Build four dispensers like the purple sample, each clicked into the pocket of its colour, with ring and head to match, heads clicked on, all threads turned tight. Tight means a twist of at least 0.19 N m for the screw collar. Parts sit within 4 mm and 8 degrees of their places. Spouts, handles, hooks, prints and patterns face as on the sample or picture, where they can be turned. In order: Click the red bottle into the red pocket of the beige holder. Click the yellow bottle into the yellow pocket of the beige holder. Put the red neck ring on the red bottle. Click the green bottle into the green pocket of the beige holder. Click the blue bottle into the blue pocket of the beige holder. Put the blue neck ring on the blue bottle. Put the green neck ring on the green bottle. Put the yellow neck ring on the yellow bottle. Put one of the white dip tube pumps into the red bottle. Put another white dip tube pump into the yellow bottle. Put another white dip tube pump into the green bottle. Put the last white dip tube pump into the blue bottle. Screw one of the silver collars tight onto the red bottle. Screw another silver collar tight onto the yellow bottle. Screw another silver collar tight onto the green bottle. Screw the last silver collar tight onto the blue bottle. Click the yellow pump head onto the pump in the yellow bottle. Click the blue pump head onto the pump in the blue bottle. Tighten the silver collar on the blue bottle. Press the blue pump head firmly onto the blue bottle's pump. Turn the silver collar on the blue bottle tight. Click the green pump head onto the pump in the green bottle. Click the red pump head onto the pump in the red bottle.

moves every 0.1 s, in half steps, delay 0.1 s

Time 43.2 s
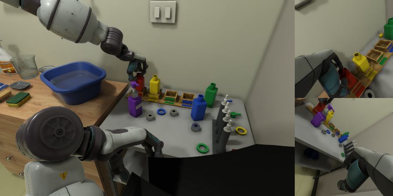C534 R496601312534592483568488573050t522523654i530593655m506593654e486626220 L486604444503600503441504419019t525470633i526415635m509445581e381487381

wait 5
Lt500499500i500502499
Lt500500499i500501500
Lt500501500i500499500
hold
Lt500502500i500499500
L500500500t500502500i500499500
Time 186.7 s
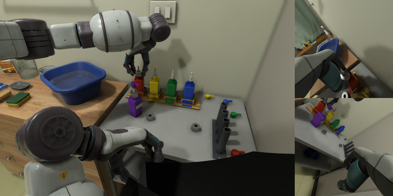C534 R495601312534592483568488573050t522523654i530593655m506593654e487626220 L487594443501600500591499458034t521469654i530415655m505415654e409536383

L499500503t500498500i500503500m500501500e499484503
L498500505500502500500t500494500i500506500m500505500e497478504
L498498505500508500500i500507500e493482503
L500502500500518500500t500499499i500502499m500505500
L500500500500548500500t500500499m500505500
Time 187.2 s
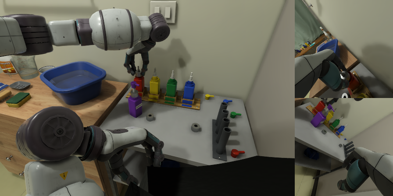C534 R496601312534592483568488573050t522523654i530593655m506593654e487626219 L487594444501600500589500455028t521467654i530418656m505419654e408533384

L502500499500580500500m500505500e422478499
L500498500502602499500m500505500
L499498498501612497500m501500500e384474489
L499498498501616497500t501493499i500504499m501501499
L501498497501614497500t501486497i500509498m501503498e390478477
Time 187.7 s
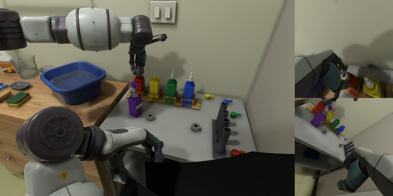C534 R495601312534592483568488573050t522523654i530593655m506593654e487626220 L487594444500600499531500405027t521468653i530418655m506424655e389528383

L501500497501608497500t501482496i500512497m500505498
L502498499499600498500t501484496m500506498
L502498499498590496500t502484496i500513497e448488483
L502498499498578496500m500506498
L501500497498570496500
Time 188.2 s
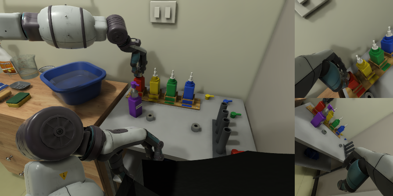C534 R496601312534592483568488573050t522523654i530593655m506593654e487626220 L487594443499600499440499420023t521465653i530419655m506425654e367523377

L501500497498568496500i499513496
L501500497499566498500e497498499
L501500497499566498500
L501498497499564498500
L501500497499566498500
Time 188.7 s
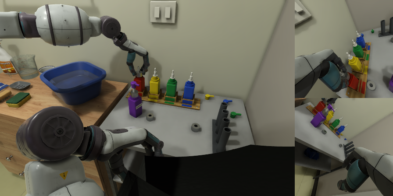C534 R496601312534592483568488573050t522523654i530593655m506593654e487626220 L487594443499600500406499466023t520465653i529419655m505425654e368524377

L501500497500570500500e544544508
L501498497498574501500e559564507
L501500497498576501500e573560510
L501500497498578501500
L500500496500566500500
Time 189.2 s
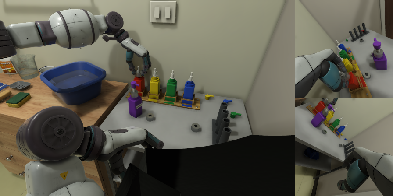C534 R496601312534592483568488573050t522523654i530593655m506593654e487626220 L487594443500600500403500524023t520465653i529419655m505425654e378535379

L500500496499536503500
hold
hold
L499498498500500500500
hold
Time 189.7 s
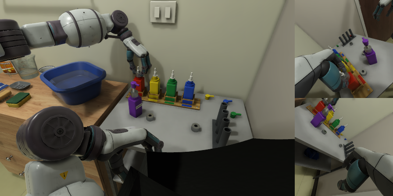C534 R496601312534592483568488573050t522523654i530593655m506593654e487626220 L487594443500600500411500546023t520465653i529419654m505425654e388536381

hold
hold
L500500500500500500500t504483496
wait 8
L499500498t502490498i500507498m500502499
L500500496499498503500t500498500i500501500m500501500
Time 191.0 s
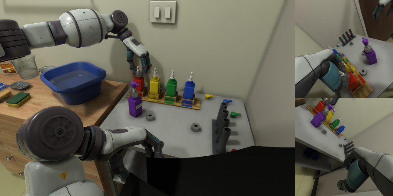C534 R496601312534592483568488573050t522523654i530593655m506593654e487626220 L487594444500600500411500546023t521465653i529419654m505425654e388536381

L500500496499492503500t500501500i500499500m500499500
L501500497500482500500
L499500498500452500500t501500500i500499500m500499500
L497500499500426500500t501500500i500498500m500498500
L496500497499418498500t501503500i500496500m500496500e415488479
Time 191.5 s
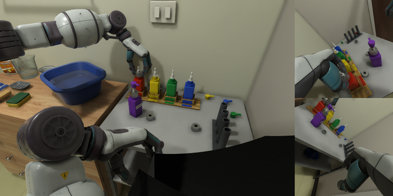C534 R496601312534592483568488573050t522523654i530593655m506593654e487626220 L487594443498600499401498517028t520469653i530417655m505423654e379536379

L499498498501422497500m500496500
L500498500501426497500
L502498499501428497500t500500499i500501500
L500500500501428497500t500498500i500501500e468498489
L500498500502428499500
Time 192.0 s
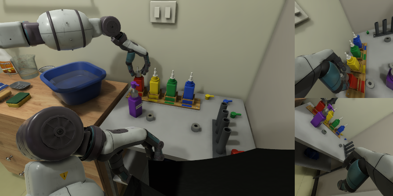C534 R496601312534592483568488573050t522523654i530593655m506593654e487626220 L487594443499600498409498458033t521471653i530415655m505419655e368533376

L500500500502428499500t500499500
L501498502502426499500m500499500
L501500502502424499500
L501500502502418499500
L501500502501406502500e554514516
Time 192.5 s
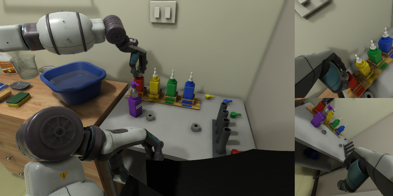C534 R496601312534592483568488573050t522523654i530593655m506593654e487626220 L487594443501600499454499411032t521469653i530415655m505418655e367535375

L500502500501396502500
L501500502501390502500e597518523
L498502501499386503500m500499500
L499498503500384504500m500498500e623522517
L499502498500388504500m500497500
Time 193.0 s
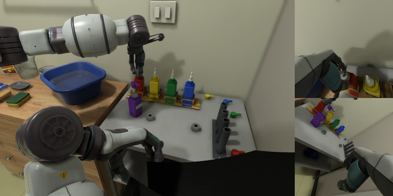C534 R496601312534592483568488573050t522523654i530593655m506593654e487626220 L487594443503600499545498411032t521469653i530415655m505418655e386540379

L502500499500404504500e605498512
L501502497498422505500e579452518
L498496501500454504500m501499500e545444516
L496496502499482503500
hold
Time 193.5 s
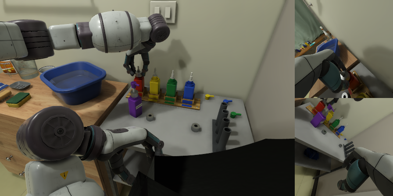C534 R496601312534592483568488573050t522523654i530593655m506593654e487626220 L487594443501600501590499457034t521469653i530415655m506415655e408536383

L500500500500500500500
L501498502
Lt500499500i500502500m500502500
L501498502t500496500i500505500m500505500e502488504
L501500502m500505500e502484504
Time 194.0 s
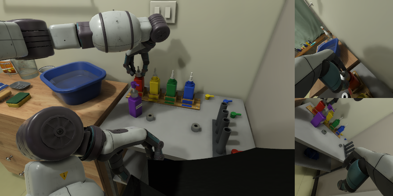C534 R496601312534592483568488573050t522523654i530593655m506593654e487626220 L487594443501600500590499457033t521469653i530416655m506416655e408536383

L501500502500506500500t500496500i500505500m500505500e495486504
L501500502500518500500t500501500i500500499m500505500
L500500500500550500500m500505500
L503498501500580500500i500499500m500505500e424478498
L499500498500600500500m500505500
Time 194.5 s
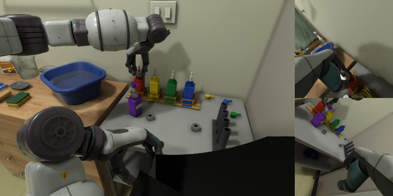C534 R496601312534592483568488573050t522523654i530593655m506593654e487626220 L487594444500600500572500431028t521469653i530417654m506424655e400531384

L499498498501610497500t501498500i500499500m500501500e386472488
L499502498501616497500t501492499i500504499m500502499
L502498499501616497500t502486497i500508498m500503498e390478477
L503500496501610497500t502483496i500512497m500505497
L503498496500602496500
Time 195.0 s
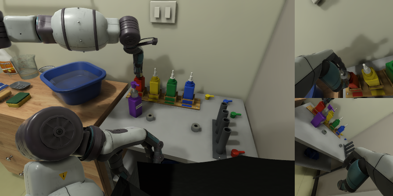C534 R495601312534592483568488573050t522523654i530593655m506593654e487626220 L487595444498600500482499402023t521465653i530417655m506426654e374526379

L503498496498590496500t502484496i500513497m500506498e445486482
L502498499498578496500
L502500499498570496500
L502500499499568498500i499511497
L502498499499566498500
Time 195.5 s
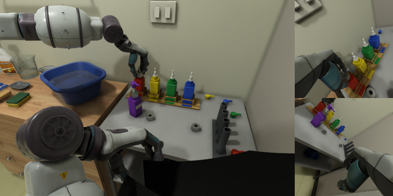C534 R496601312534592483568488573050t522523654i530593655m506593654e487626219 L487595443499600499426499433021t520465653i530418655m505428654e366523377

L500500500499564498500e509504505
L500500500499564498500
L499500498500566500500
L502498499500570500500e545548505
L502498499500574500500e560566505
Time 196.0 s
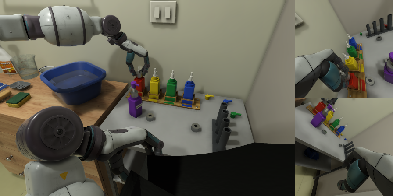C534 R496601312534592483568488573050t522523654i530593655m506593654e487626220 L487595443499600500401499485021t521465653i530418655m505428654e369526378

L499500498498576501500e573558510
L499502498498578501500
L499502498498564501500
L502500499501534502500
hold
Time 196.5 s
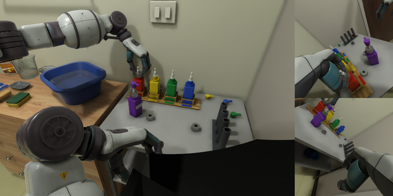C534 R496601312534592483568488573050t522523654i530593655m506593654e487626220 L488595443501600500411501545021t521465653i530418655m505428654e388537381

L497500499t502486496i500510497m501502499
Lt502489498i500508498m501501500
hold
Lm500502499
Lt501491498i500507498m500502499
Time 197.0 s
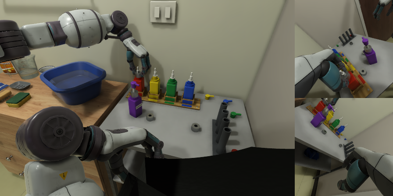C534 R496601312534592483568488573050t522523654i530593655m506593654e487626220 L487595443500600500411499545022t521465653i530418655m506427654e388536381

Lt500497499i500502499m500501499
L499500498498498501500t500501500i500499500m500499500
L500500500498492501500
L500500500500482500500t500501500i500499500m500499500
L500502500500454500500t500501500i500499500m500498500
L497500499500426500500t500503500i500497500m500496500e420494480
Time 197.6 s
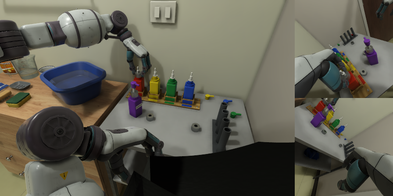C534 R496601312534592483568488573050t522523654i530593655m506593654e487626220 L487595443499600500407499536025t521467653i530416655m506426654e383537380

L497498499501418497500t500504500i500497500m500495500
L499494498501422497500i500498500
L502500499501426497500t501501500i500501500
L503498501501428497500
L501498502501430497500
